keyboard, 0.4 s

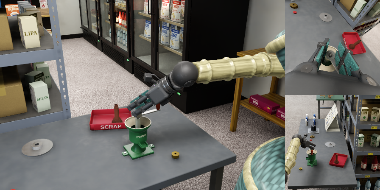R -30 470 947, -73 64 23, 29 -1 96, 28. Camera 664, 0 41 91, 100 1 0

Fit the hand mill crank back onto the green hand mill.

> f6 x28
